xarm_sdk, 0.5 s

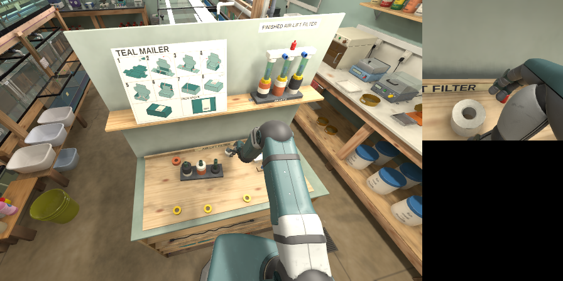R 672 206 957, 16 40 -90, 98 -19 9, 68, tips 15 5 124, 21 88 125, 5 88 125. Base. Head 14 49. Camera 15 191 1808, 63 15 -76, 23 -97 0
arm.set_servo_cartesian([672.2, 205.6, 956.8, 174.4, -24.8, 81.2])
arm.set_gripper_position(605)
arm.move_thumb(15.1, 5.0, 124.4)
arm.move_index(21.0, 88.2, 125.4)
arm.move_middle(4.6, 88.4, 125.1)
base.move(0.0, 0.0, 0.0)
head.move(13.5, 49.5)

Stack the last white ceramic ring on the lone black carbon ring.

arm.set_servo_cartesian([691.8, 230.0, 914.7, 174.5, -24.8, 82.3])
arm.set_gripper_position(607)
arm.move_thumb(14.8, 4.5, 124.5)
arm.move_index(20.8, 88.5, 125.5)
arm.move_middle(4.7, 88.2, 125.1)
